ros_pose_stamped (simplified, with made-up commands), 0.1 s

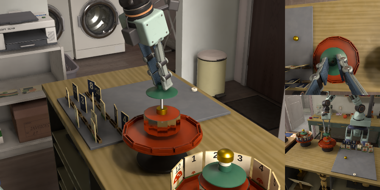R 519 -303 237, 33 8 -94, 23 -97 -1, 23. Base. Camera 119 -1088 582, 37 84 -40, 91 -42 -3
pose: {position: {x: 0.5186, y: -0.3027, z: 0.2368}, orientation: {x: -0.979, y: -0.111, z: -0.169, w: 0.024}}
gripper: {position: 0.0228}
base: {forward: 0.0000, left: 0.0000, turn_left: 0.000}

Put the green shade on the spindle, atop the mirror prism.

pose: {position: {x: 0.5186, y: -0.3027, z: 0.2288}, orientation: {x: -0.979, y: -0.111, z: -0.169, w: 0.024}}
gripper: {position: 0.0145}
base: {forward: -0.0002, left: 0.0000, turn_left: 0.000}
